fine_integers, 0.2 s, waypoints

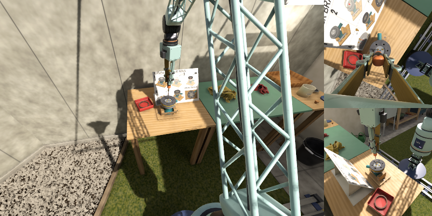R 850 -4 313, 0 0 -100, -94 -34 0, 31. Base. Camera 62 194 778, 73 -14 -67, -19 -98 0
85048,-446,31334,-25742,17988,42,3144,0,0,0

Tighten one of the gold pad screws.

85041,-462,31425,-28536,13121,40,104,5,11,3
